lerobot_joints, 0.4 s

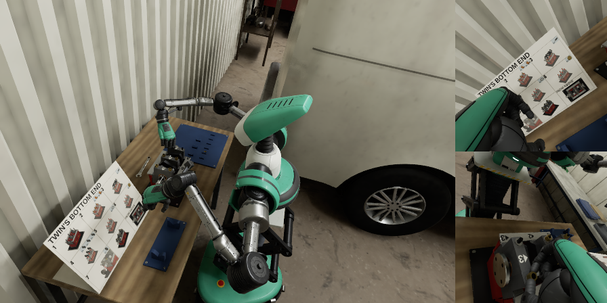R joints 105 31 -96 67 132 -96 -97, 515 -116 175, 1 -1 -100, -71 71 -2, 1, tips 17 34 105, 18 58 107, 7 44 73, -10 40 65, -21 39 58. L joints 104 101 -66 134 90 -81 33, 381 340 281, 0 1 -100, -100 1 1, 22, tips 15 -21 124, 15 -72 125, 6 -43 74, -10 -40 66, -21 -39 60. Torso joints 230. Base. Camera 96 935 1112, 9 -77 -63, -96 -23 14
{"right_j1.pos": 105.1, "right_j2.pos": 30.9, "right_j3.pos": -95.8, "right_j4.pos": 67.2, "right_j5.pos": 132.2, "right_j6.pos": -95.7, "right_j7.pos": -97.0, "right_grip.pos": 1, "right_thumb_x.pos": 17.3, "right_thumb_y.pos": 34.3, "right_thumb_z.pos": 105.2, "right_index_x.pos": 18.4, "right_index_y.pos": 57.6, "right_index_z.pos": 107.2, "right_middle_x.pos": 6.7, "right_middle_y.pos": 43.7, "right_middle_z.pos": 72.7, "right_ring_x.pos": -10.2, "right_ring_y.pos": 40.1, "right_ring_z.pos": 65.0, "right_little_x.pos": -21.3, "right_little_y.pos": 39.1, "right_little_z.pos": 58.1, "left_j1.pos": 104.1, "left_j2.pos": 101.1, "left_j3.pos": -66.1, "left_j4.pos": 134.1, "left_j5.pos": 89.8, "left_j6.pos": -81.5, "left_j7.pos": 33.4, "left_grip.pos": 23, "left_thumb_x.pos": 15.4, "left_thumb_y.pos": -20.7, "left_thumb_z.pos": 123.8, "left_index_x.pos": 15.3, "left_index_y.pos": -72.5, "left_index_z.pos": 125.2, "left_middle_x.pos": 6.2, "left_middle_y.pos": -43.4, "left_middle_z.pos": 74.1, "left_ring_x.pos": -10.0, "left_ring_y.pos": -39.8, "left_ring_z.pos": 66.0, "left_little_x.pos": -21.3, "left_little_y.pos": -38.8, "left_little_z.pos": 59.8, "t1.pos": 230.0, "forward.pos": 0.0, "left.pos": 0.0, "turn_left.pos": 0.0}

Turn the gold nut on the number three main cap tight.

{"right_j1.pos": 112.3, "right_j2.pos": 50.0, "right_j3.pos": -102.5, "right_j4.pos": 94.6, "right_j5.pos": 123.2, "right_j6.pos": -59.8, "right_j7.pos": -45.1, "right_grip.pos": 0, "right_thumb_x.pos": 19.7, "right_thumb_y.pos": 50.0, "right_thumb_z.pos": 97.8, "right_index_x.pos": 21.5, "right_index_y.pos": 42.6, "right_index_z.pos": 98.9, "right_middle_x.pos": 6.7, "right_middle_y.pos": 43.8, "right_middle_z.pos": 68.4, "right_ring_x.pos": -10.2, "right_ring_y.pos": 40.1, "right_ring_z.pos": 60.8, "right_little_x.pos": -21.2, "right_little_y.pos": 39.8, "right_little_z.pos": 54.3, "left_j1.pos": 104.2, "left_j2.pos": 101.0, "left_j3.pos": -65.9, "left_j4.pos": 134.1, "left_j5.pos": 89.8, "left_j6.pos": -81.7, "left_j7.pos": 33.5, "left_grip.pos": 23, "left_thumb_x.pos": 15.5, "left_thumb_y.pos": -20.7, "left_thumb_z.pos": 123.8, "left_index_x.pos": 15.2, "left_index_y.pos": -72.9, "left_index_z.pos": 125.1, "left_middle_x.pos": 6.0, "left_middle_y.pos": -43.6, "left_middle_z.pos": 73.4, "left_ring_x.pos": -10.0, "left_ring_y.pos": -39.7, "left_ring_z.pos": 66.0, "left_little_x.pos": -21.0, "left_little_y.pos": -38.8, "left_little_z.pos": 59.9, "t1.pos": 229.0, "forward.pos": 0.0, "left.pos": 0.0, "turn_left.pos": 0.0}
